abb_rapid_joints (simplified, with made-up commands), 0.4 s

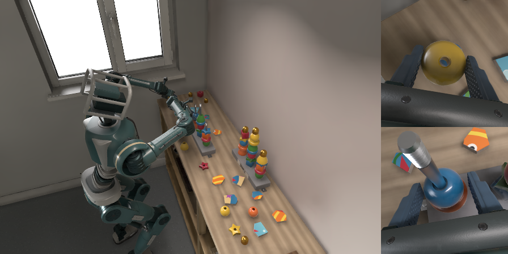R joints 98 -3 -101 74 -124 86 98, 589 47 116, 67 -20 -71, -29 -96 0, 61. L joints 111 55 -121 97 -125 61 80, 607 371 106, 63 29 -72, 42 -91 0, 57. Torso joints 292. Base. Camera -222 -1103 1166, 43 65 -63, 82 -57 -3
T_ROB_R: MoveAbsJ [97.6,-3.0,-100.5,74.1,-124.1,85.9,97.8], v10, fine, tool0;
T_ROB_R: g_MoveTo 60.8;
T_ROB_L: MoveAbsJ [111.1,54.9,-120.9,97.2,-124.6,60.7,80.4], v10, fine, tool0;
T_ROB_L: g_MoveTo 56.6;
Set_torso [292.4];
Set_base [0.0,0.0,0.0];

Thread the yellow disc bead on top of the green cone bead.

T_ROB_R: MoveAbsJ [99.9,-2.6,-98.7,78.9,-122.4,89.9,100.0], v80, fine, tool0;
T_ROB_L: MoveAbsJ [113.8,52.8,-117.3,104.1,-122.3,65.1,79.6], v200, fine, tool0;
T_ROB_L: g_MoveTo 46.8;
